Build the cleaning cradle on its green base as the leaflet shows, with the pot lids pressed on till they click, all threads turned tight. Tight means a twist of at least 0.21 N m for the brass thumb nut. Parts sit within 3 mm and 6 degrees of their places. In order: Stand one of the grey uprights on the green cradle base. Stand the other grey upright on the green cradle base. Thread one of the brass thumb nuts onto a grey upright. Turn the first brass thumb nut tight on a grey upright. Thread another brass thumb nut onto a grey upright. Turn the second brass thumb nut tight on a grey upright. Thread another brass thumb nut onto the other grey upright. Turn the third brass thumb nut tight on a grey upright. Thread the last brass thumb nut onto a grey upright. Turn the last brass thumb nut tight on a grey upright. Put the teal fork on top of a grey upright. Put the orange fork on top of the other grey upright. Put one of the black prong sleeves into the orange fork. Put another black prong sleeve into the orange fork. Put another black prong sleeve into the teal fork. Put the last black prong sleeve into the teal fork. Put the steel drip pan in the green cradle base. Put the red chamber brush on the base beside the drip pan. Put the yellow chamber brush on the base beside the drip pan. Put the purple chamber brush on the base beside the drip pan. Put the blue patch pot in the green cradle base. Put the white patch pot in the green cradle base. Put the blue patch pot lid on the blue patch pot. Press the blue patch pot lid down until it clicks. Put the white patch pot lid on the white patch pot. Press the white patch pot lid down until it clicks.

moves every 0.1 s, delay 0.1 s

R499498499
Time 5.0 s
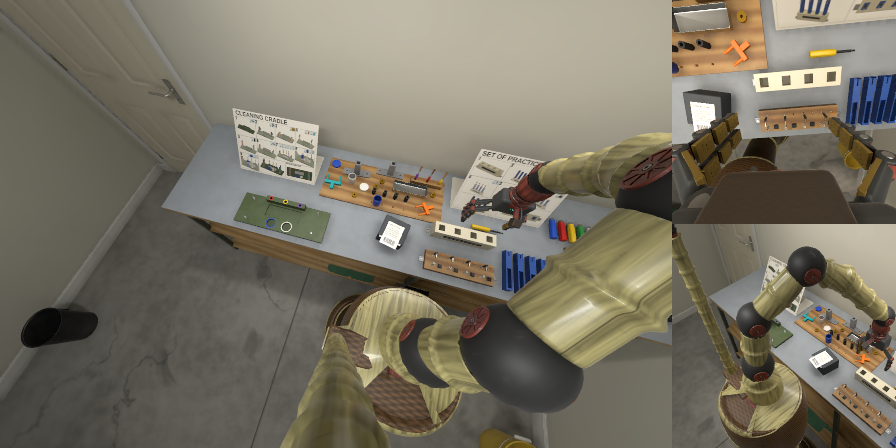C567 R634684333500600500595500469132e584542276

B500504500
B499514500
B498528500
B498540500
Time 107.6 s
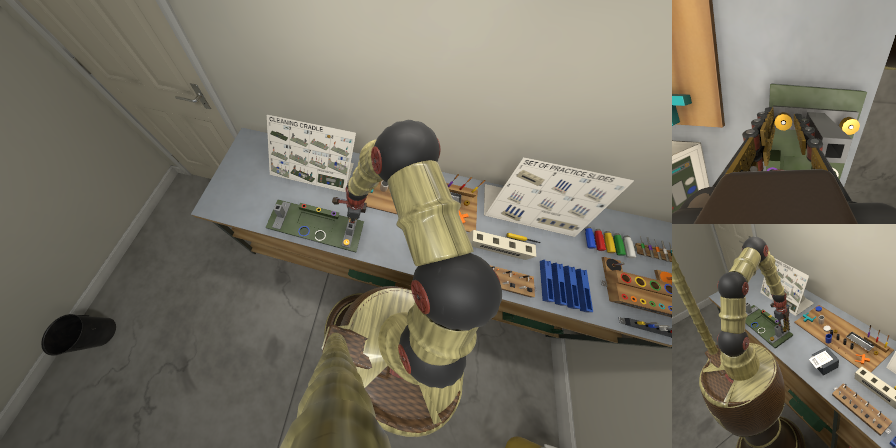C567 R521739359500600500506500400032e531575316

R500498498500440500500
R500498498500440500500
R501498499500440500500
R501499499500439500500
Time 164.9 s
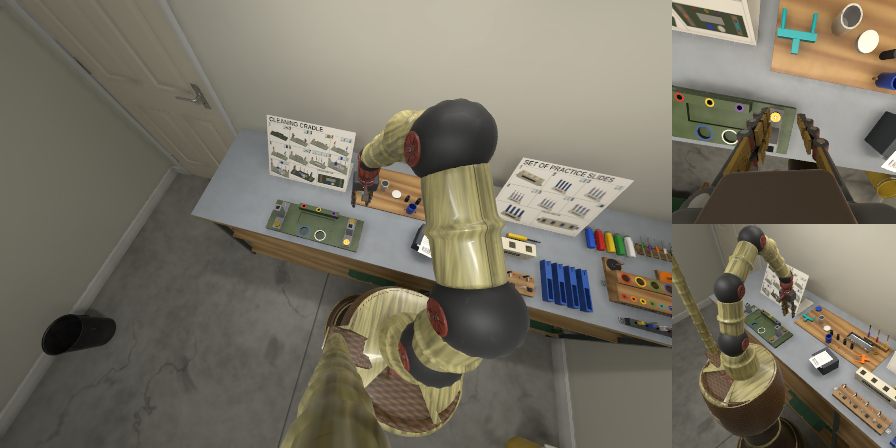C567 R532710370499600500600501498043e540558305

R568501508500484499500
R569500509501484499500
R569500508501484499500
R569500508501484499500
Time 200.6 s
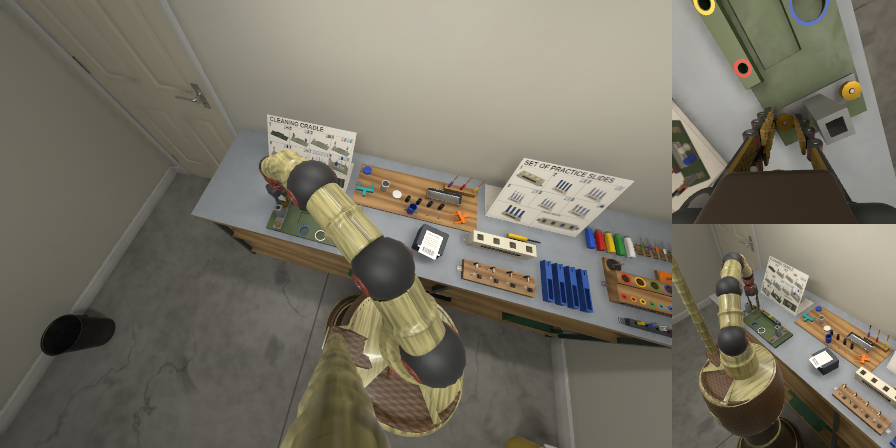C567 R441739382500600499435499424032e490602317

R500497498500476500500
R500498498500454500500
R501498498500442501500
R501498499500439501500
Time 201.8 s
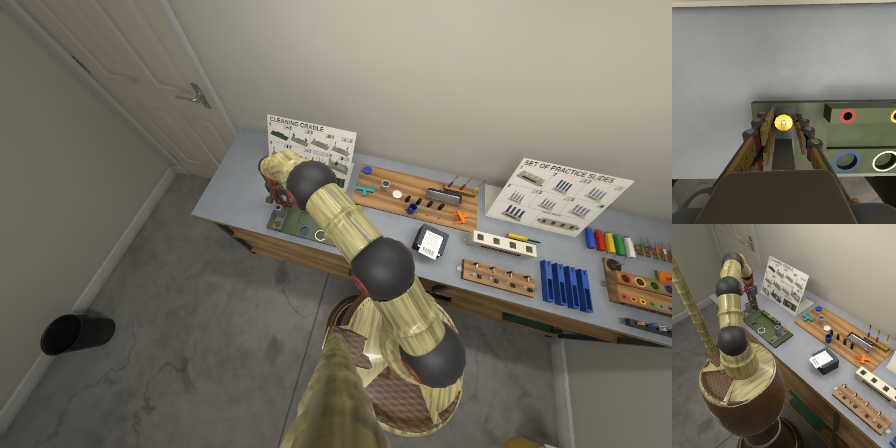C567 R441739382500600500600500498032e490602317

R501498499500463501500
R501498498500485500500
hold
hold
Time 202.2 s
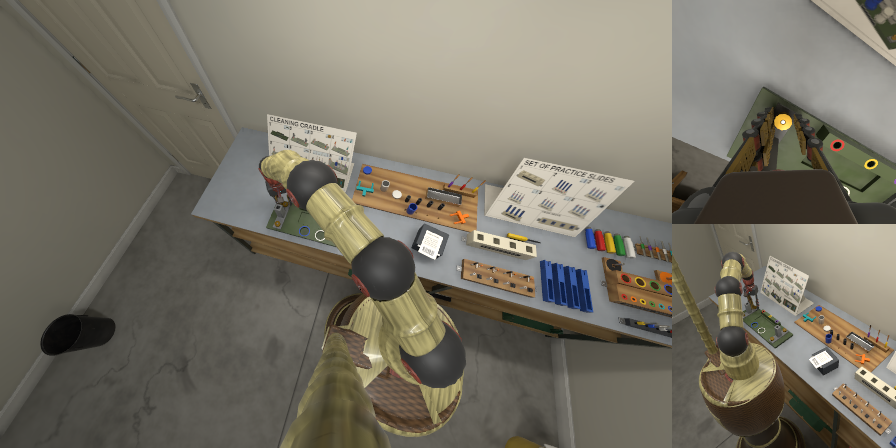C567 R441739383500600499595500530030e490602317

hold
hold
hold
R501498498500504500500
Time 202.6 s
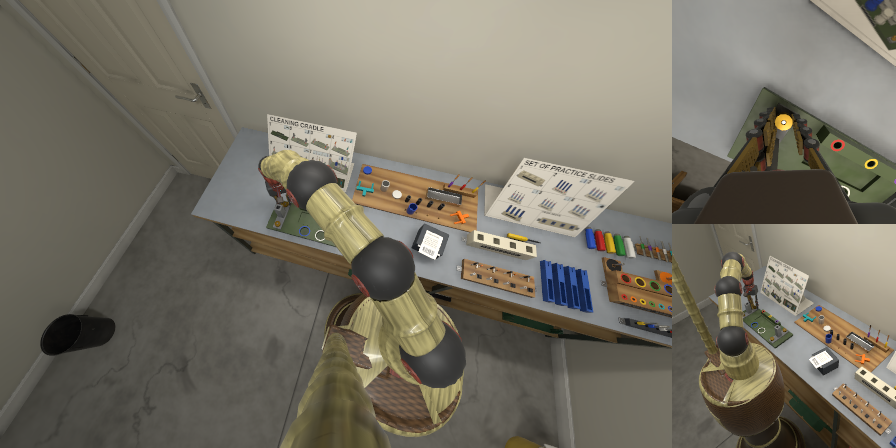C567 R441739383500600499595500530025e490602317

R501498498500524500500
R501498498500546499500
R501498498500558499500
R501498498500560499500
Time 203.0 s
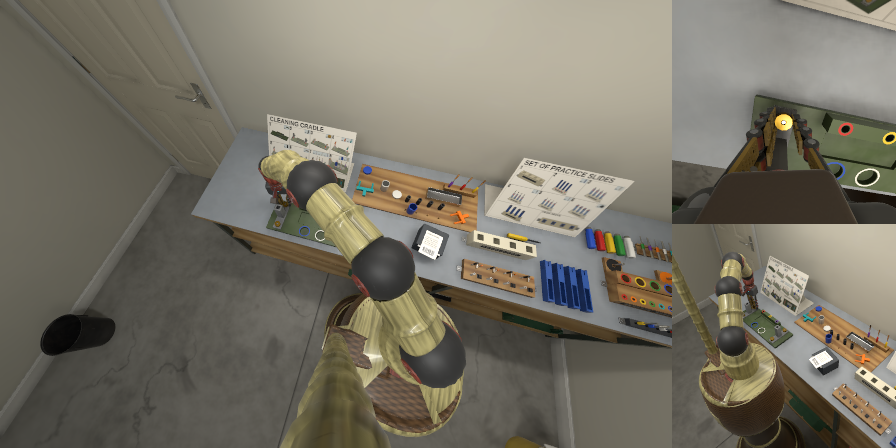C567 R441739382500600499599500488025e490602317

R501498498500560499500
R501498498500561499500
R501498498500561499500
R501498498500561499500
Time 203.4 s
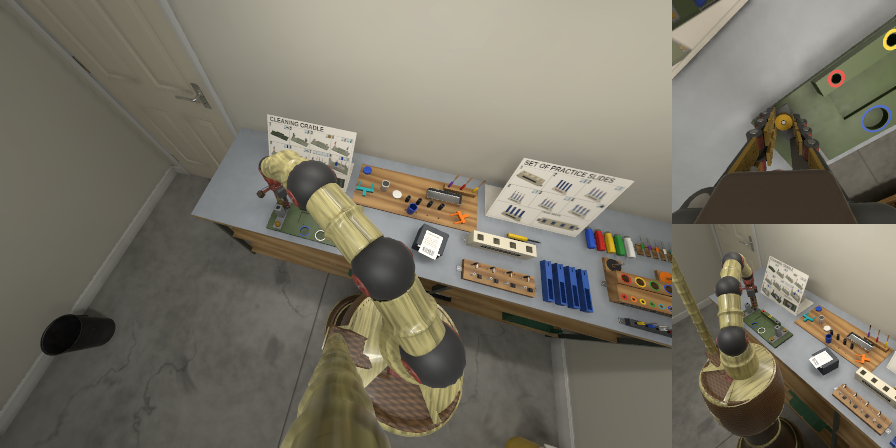C567 R441739382500600499547500412025e490602317

R501498499500561499500
R501498499500561499500
R501498499500560499500
R501498499500557499510
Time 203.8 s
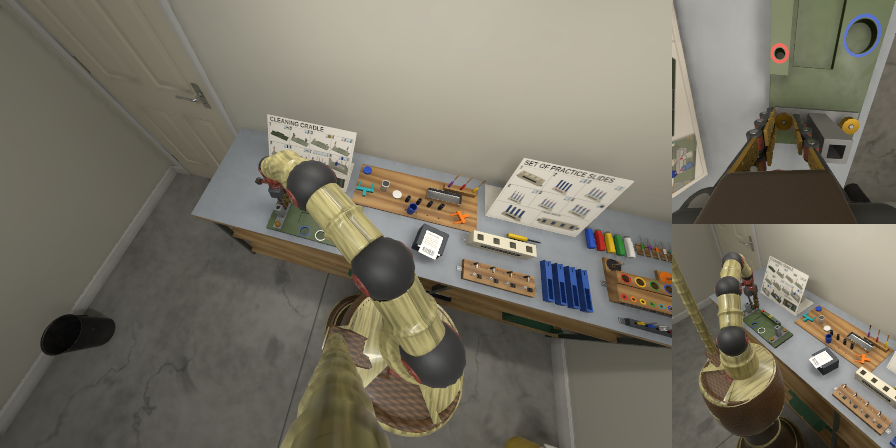C567 R441739382500600499474500403025e490602317

R501498499500537500507
R501498499500515500500
hold
hold
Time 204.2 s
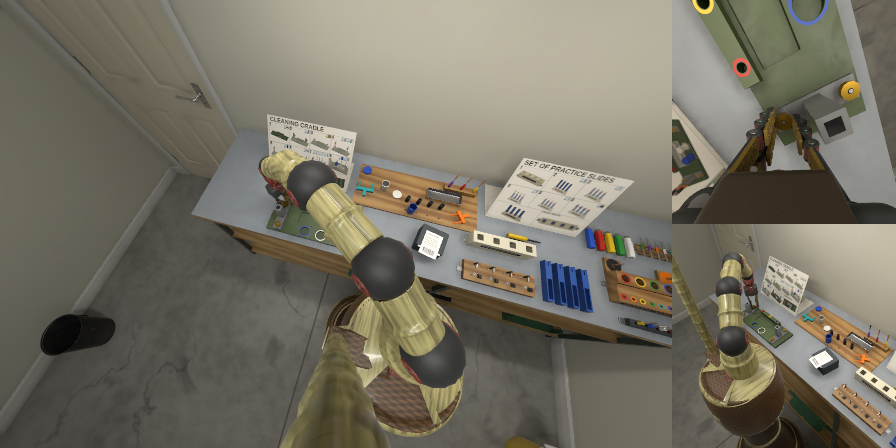C567 R441739383500600499436499423027e490603318

hold
R501498498500496500500
R501498498500476500500
R501498498501454501500
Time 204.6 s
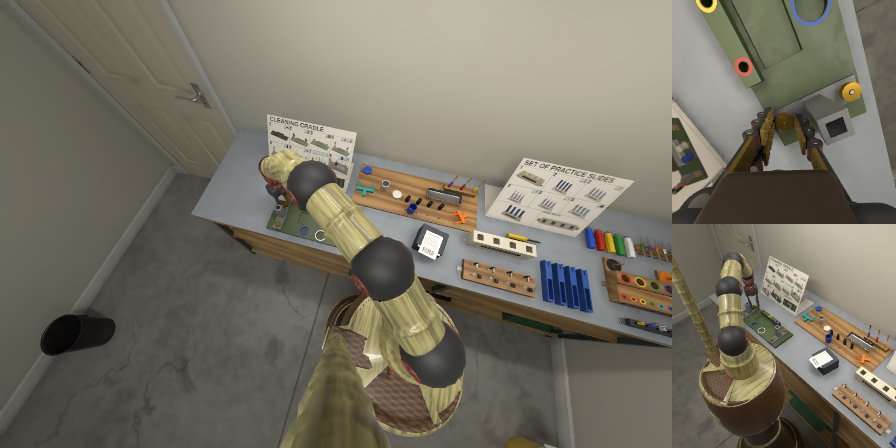C567 R441739382500600499439499420032e490603317

R501497498501442501500
R501497498500440501500
R501497499500439500500
R501498499500439500500
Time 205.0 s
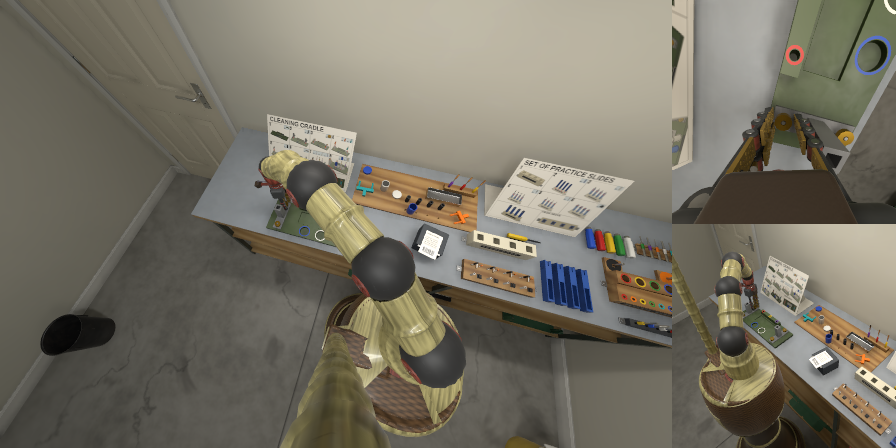C567 R441739382500600499515499401032e490602317

R500498499500439500500
R500498499500440501500
R501498499500440501500
R502498498500439501500
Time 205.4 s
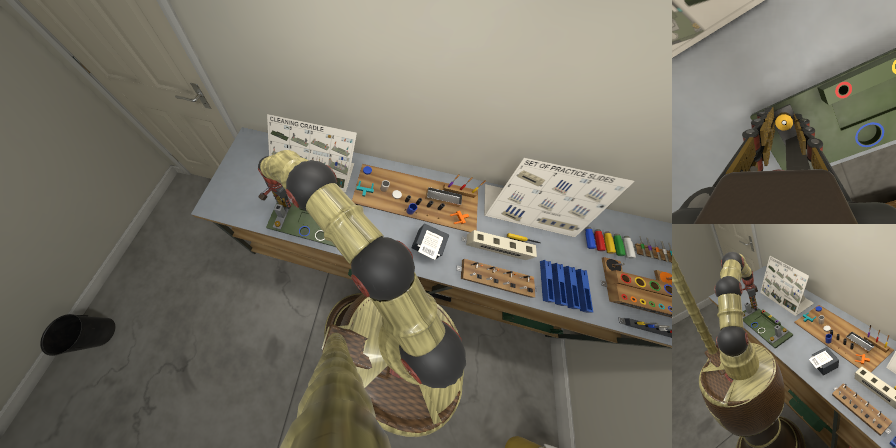C567 R441739383500600500590500456032e490602317

R501498498500439500500
R501498499500443500485
R500498499500463500500
R501498499500485500500
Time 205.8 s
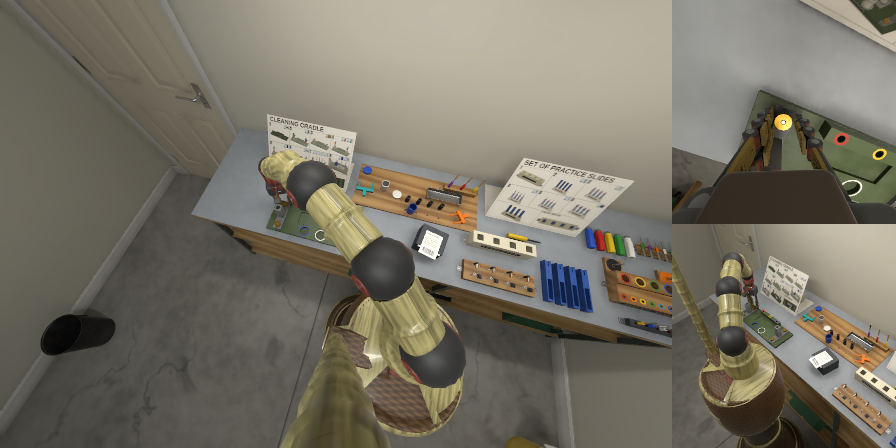C567 R441739383500600500596500528032e490603317

hold
hold
hold
hold
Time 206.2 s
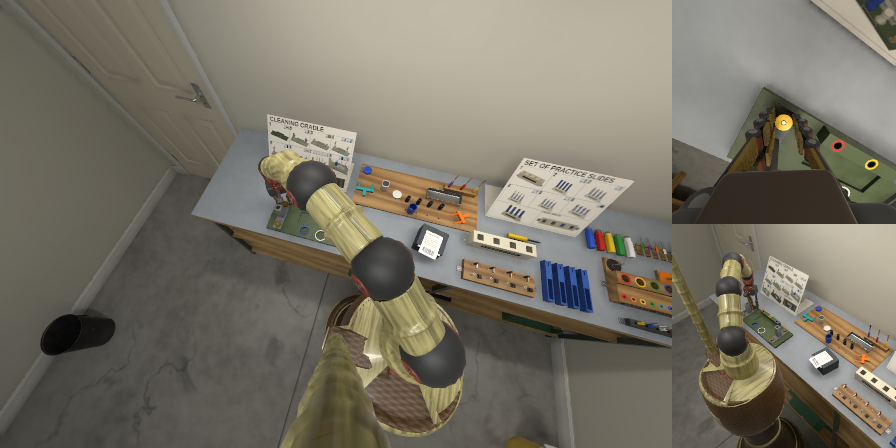C567 R441739383500600500595500530026e490603317

hold
hold
hold
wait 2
R502498499500524500500
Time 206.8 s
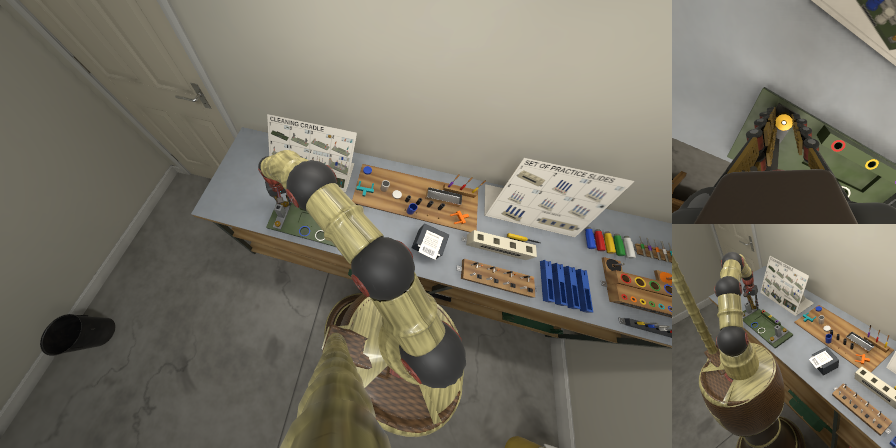C567 R441739383500600500595500530025e490603317

R502498499500548500500
R502498498500560499500
R502498498500561499500
R502498498500561499500
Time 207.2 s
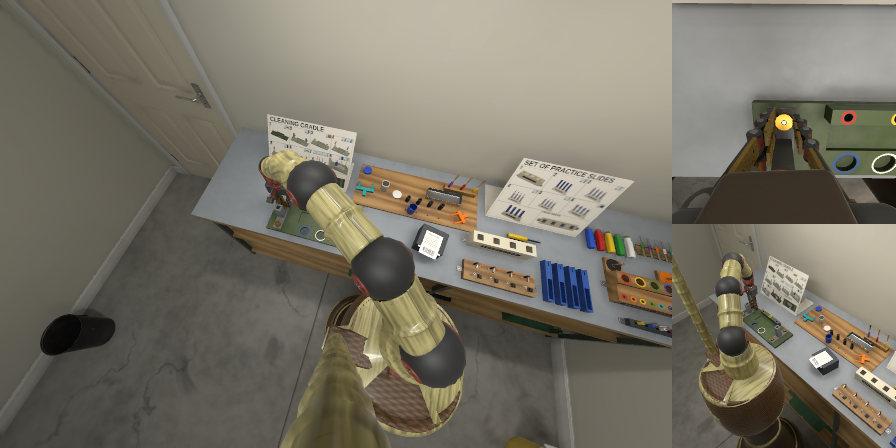C567 R441739382500600499591500458025e490603317

R502498498500561499500
R502498498500562499500
R502498498500562499500
R502498498500561498500
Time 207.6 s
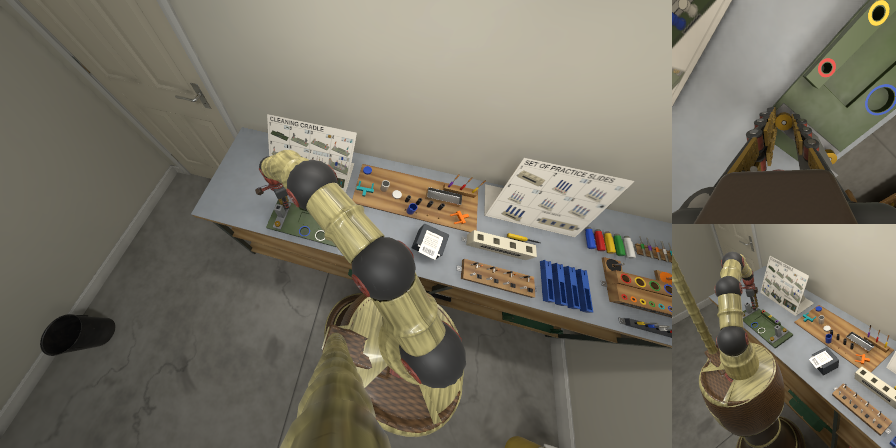C567 R441739382499600500538500407025e490602317

R501498498499561498500
R501498498499562499500
R501498498500558500510
R501498498500537500507
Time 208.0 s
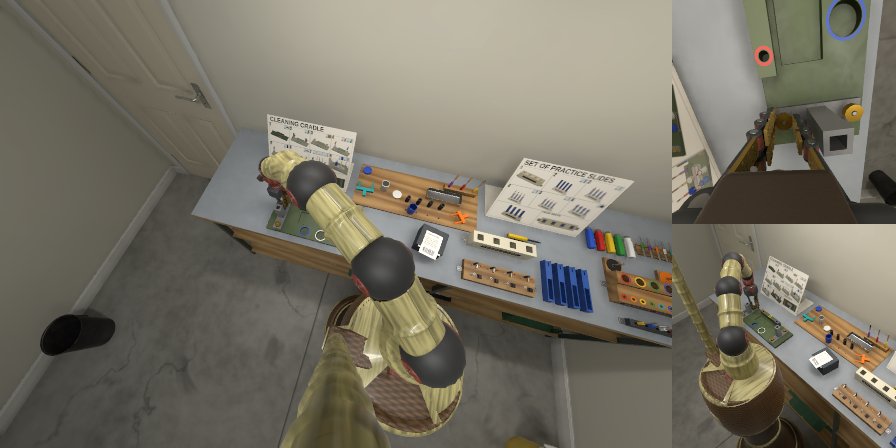C567 R441739382500600500454500411025e490602317

hold
hold
R501497499500500500500
hold
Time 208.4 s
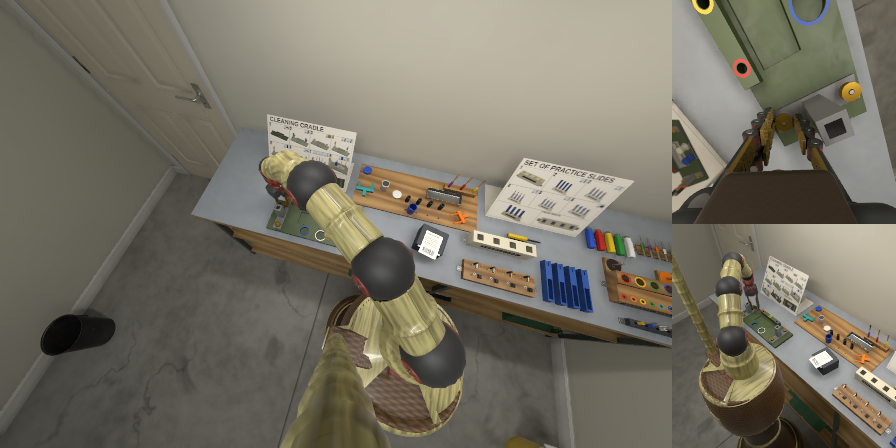C567 R441739382500600500436500423032e490602317

R501498499500496500500
R501498499500476500500
R501498499500454500500
R500497498500442500500
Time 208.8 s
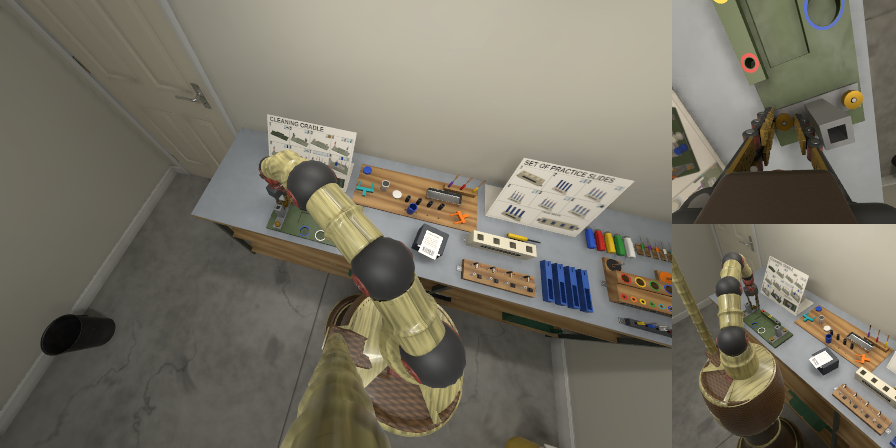C567 R441739383500600500454500411032e490603317

R501498498500440501500
R501498498500439501500
R502498499500439501500
R501498499500439500500
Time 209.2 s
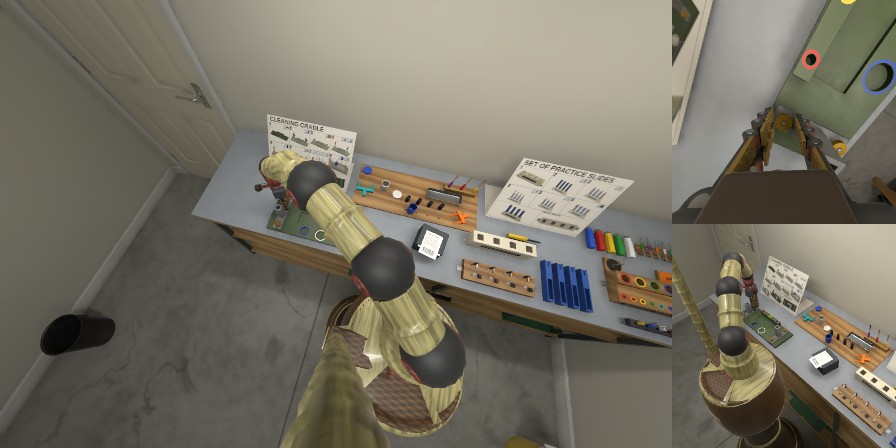C567 R441739382500600500536499407032e490603317

R501498499500440500500
R500498498500440501500
R501497498500439501500
R501497499500439501500
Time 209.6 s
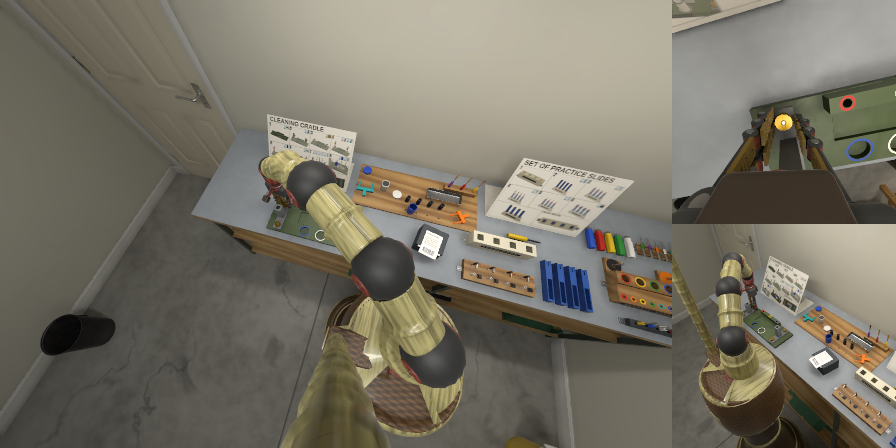C567 R441739382500600499594500466032e490603317

R501498499500443500468
R501498499500463500500
R501498498500485500500
hold
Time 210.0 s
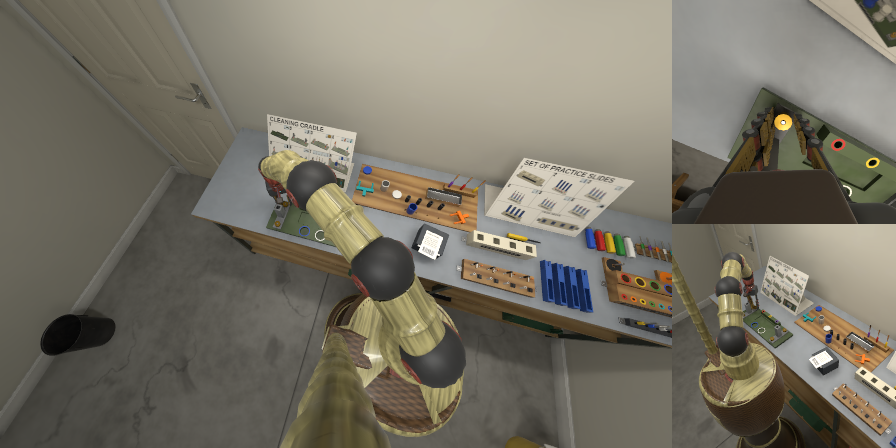C567 R441739383500600500595500530032e490603317

hold
R501498499
hold
hold
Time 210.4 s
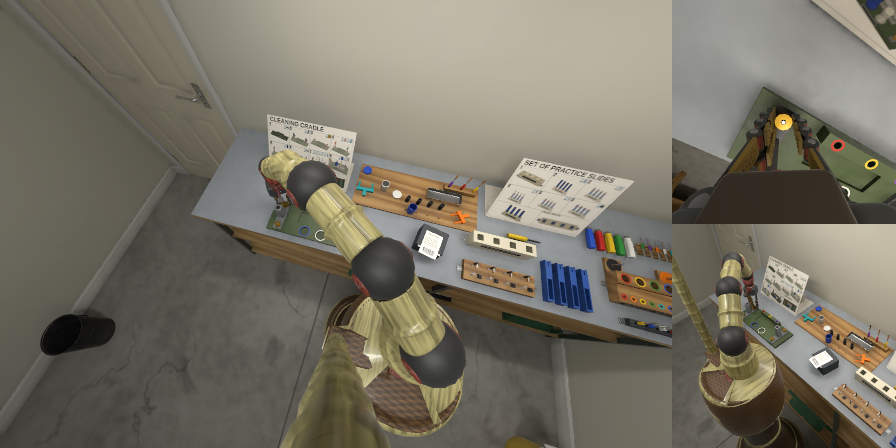C567 R441739383500600499595500530025e490603317

R501498499500504500500
R501498499500524500500
R501498499500546500500
R501498499501558499500
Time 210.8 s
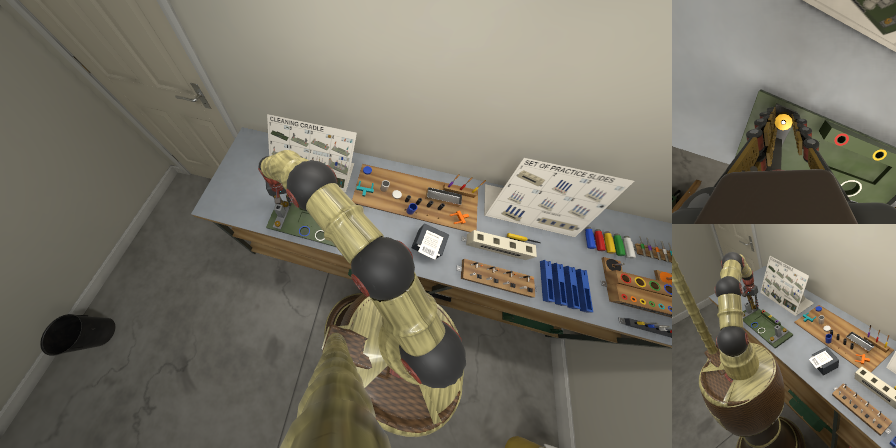C567 R441739383500600499600500509025e490603318

R501498499500560499500
R501498499500560499500
R501498499500561499500
R501498499501561499500
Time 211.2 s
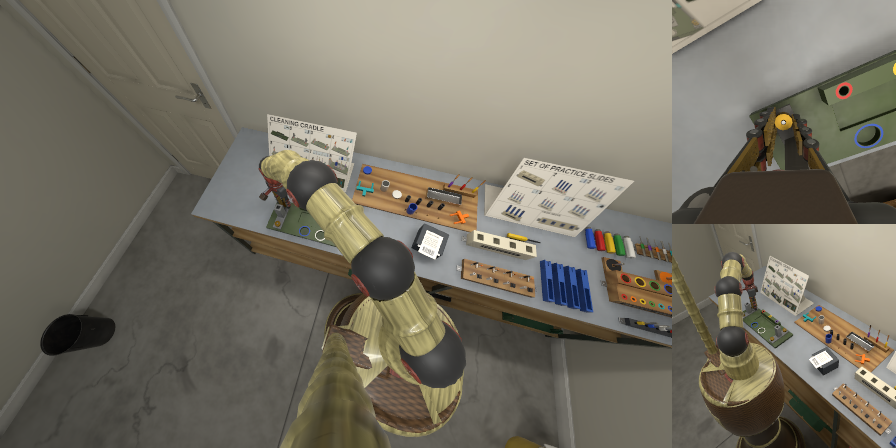C567 R441739383500600499573500431025e490603318

R501498499500561499500
R502498499500561499500
R502498499500561499500
R502498499500560499500
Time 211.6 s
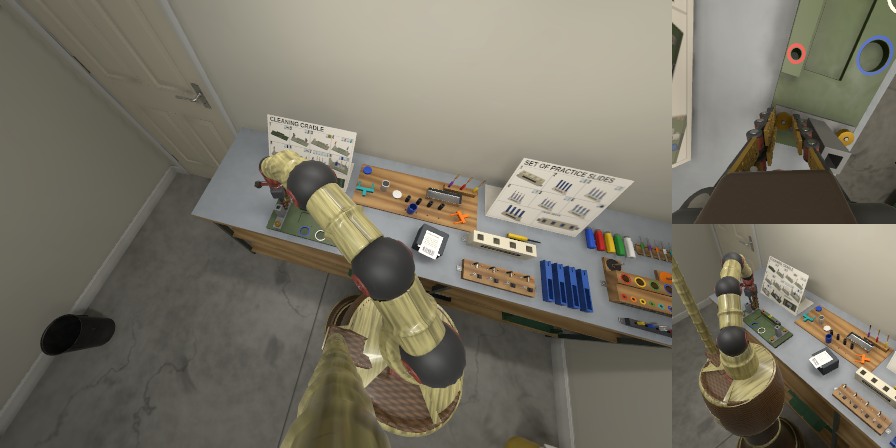C567 R441739383499600500484500401025e490602318

R502498499500556499510
R502498499500537499507
R503498498500516499500
hold
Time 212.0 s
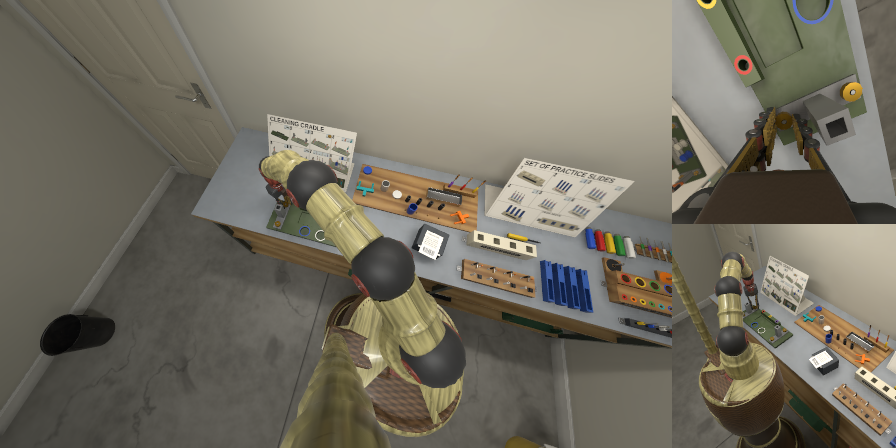C567 R441739383500600500437500423028e490602317

R500497498500497500500
R499498498500478500500
R500498498500458500500
R501498498500447500500
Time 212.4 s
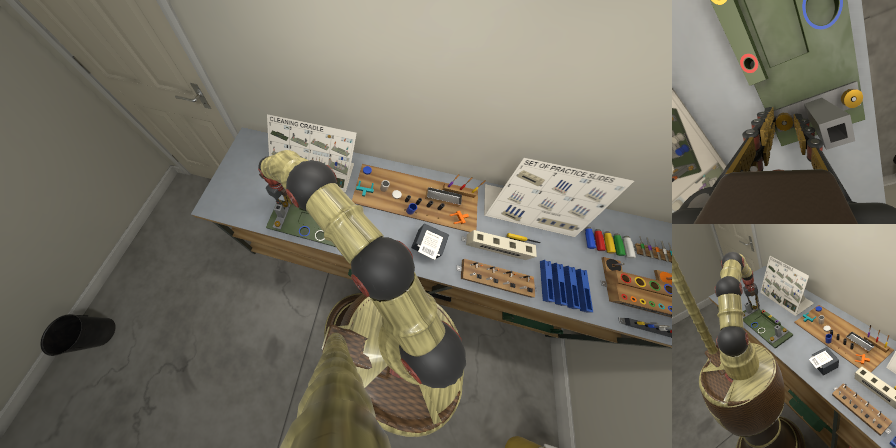C567 R440739382500600500452500412032e490603317

R501498499500445501500
R501498499500444501500
R501498499500444501500
R501497498500444500500
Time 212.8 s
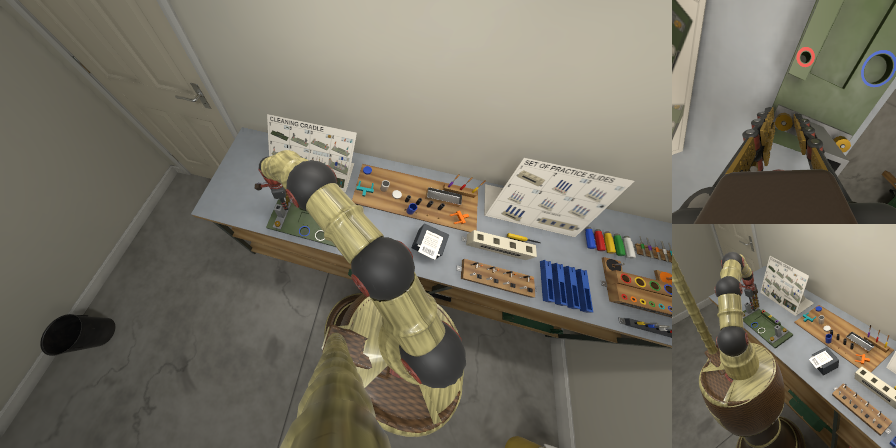C567 R441739383500600500528500404032e490603317

R501498498500448500468
R501498499500466500500
R501498499
hold
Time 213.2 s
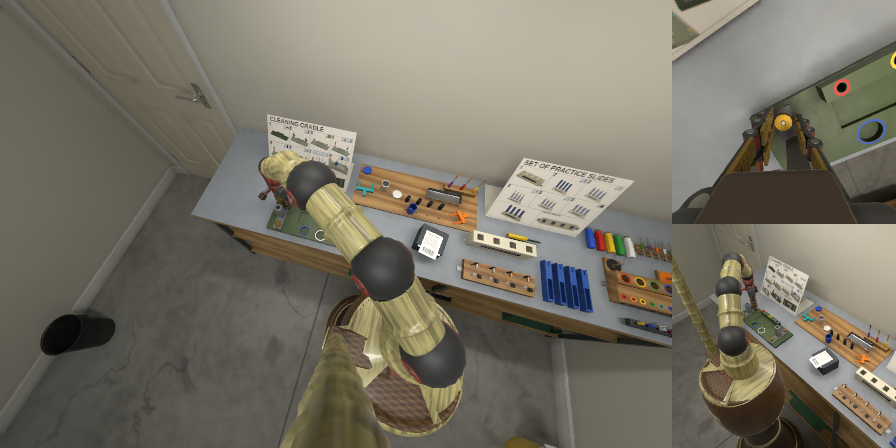C567 R441739383501600500577499436029e490603317

hold
hold
hold
hold
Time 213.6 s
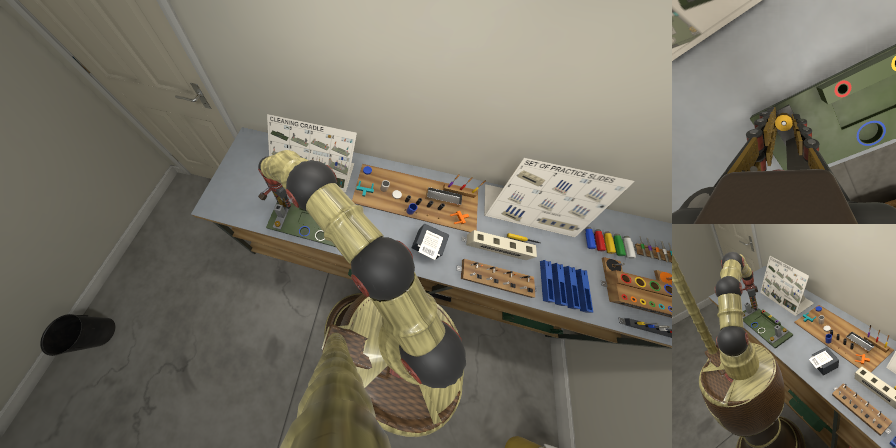C567 R441739383500600500577500436025e490603317

hold
hold
R501498498500524500500
R501497498500548500500
R501497498500562500500
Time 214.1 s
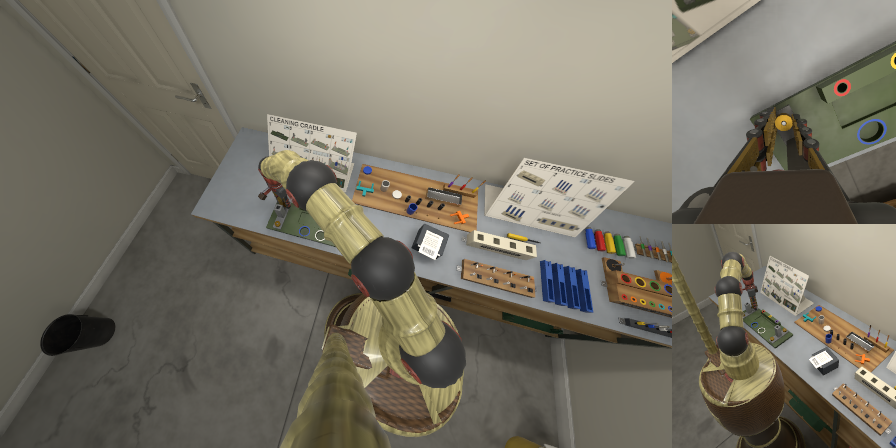C567 R441739382500600500562500422026e490602317

R500497499500563500500
R501497499500563499500
R503498498500558499500
R503497498500539499500
